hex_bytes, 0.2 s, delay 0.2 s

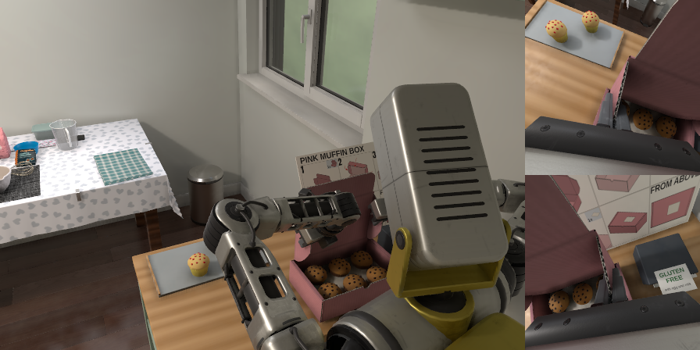R 325 668 956, -16 81 56, 96 0 28, 2. L 113 668 858, -32 81 49, 84 0 54, 2. Base. Camera 1711, 0 48 88, 100 0 0

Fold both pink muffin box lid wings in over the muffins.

80784B8049067FB691FFF80C7B88096F8816969FFF800800800
